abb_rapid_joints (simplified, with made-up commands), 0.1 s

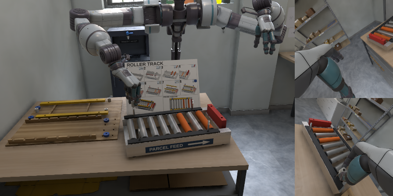R joints 117 63 -113 98 98 -37 -10, 740 -325 1006, 1 1 -100, 77 64 1, 4, tips 22 41 153, 24 75 154, 9 56 79. L joints 37 69 5 135 66 -94 40, 525 378 1179, 0 0 -100, -100 0 0, 119, tips 21 14 152, 30 -130 154, 6 -130 154. Torso joints 512. Base. Camera 1812 -272 1512, -91 1 -42, 4 100 -5
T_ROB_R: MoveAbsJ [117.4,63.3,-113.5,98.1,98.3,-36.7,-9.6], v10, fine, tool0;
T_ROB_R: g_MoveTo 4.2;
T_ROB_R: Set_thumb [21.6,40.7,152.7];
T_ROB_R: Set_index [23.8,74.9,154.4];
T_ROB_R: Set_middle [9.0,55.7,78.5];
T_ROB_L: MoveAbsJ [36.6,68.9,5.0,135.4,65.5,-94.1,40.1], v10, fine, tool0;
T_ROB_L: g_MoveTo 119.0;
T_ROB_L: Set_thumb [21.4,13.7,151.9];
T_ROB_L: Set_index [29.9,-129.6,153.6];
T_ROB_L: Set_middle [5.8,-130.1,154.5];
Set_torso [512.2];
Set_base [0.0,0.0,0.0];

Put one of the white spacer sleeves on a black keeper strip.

T_ROB_R: MoveAbsJ [116.9,63.2,-113.4,97.9,98.2,-36.4,-9.8], v50, fine, tool0;
T_ROB_R: g_MoveTo 0.0;
T_ROB_R: Set_thumb [21.7,50.1,149.7];
T_ROB_R: Set_index [25.5,66.5,151.9];
T_ROB_R: Set_middle [9.0,55.7,78.4];
T_ROB_L: MoveAbsJ [36.5,68.9,5.1,135.5,65.6,-94.1,40.1], v10, fine, tool0;
T_ROB_L: Set_thumb [21.3,13.5,151.9];
T_ROB_L: Set_index [30.0,-129.6,153.6];
